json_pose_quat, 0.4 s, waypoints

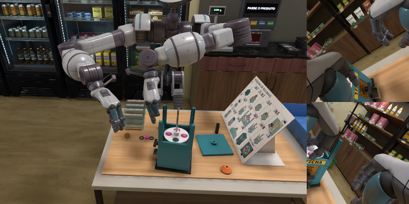R 852 -257 207, 25 18 -95, 79 54 31, 20, tips 22 38 153, 34 78 154, 9 79 154. L 766 -106 205, -1 12 -99, -99 -16 -1, 25, tips 21 -26 153, 22 -90 155, 9 -55 93. Base. Camera 1608 -92 764, -87 -1 -50, -2 100 1
{"right": {"position": [0.852, -0.257, 0.207], "rotation": [0.069, 0.461, 0.874, 0.138], "gripper": 0.020, "thumb": [0.022, 0.038, 0.153], "index": [0.034, 0.078, 0.154], "middle": [0.009, 0.079, 0.154]}, "left": {"position": [0.766, -0.106, 0.205], "rotation": [0.044, -0.762, 0.645, 0.044], "gripper": 0.025, "thumb": [0.021, -0.026, 0.153], "index": [0.022, -0.090, 0.155], "middle": [0.009, -0.055, 0.093]}, "base": [0.000, 0.000, 0.000]}

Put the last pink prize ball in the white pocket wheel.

{"right": {"position": [0.853, -0.257, 0.208], "rotation": [0.070, 0.461, 0.874, 0.139]}, "left": {"position": [0.678, -0.134, 0.077], "rotation": [0.000, -0.642, 0.766, -0.002], "index": [0.022, -0.089, 0.155]}}
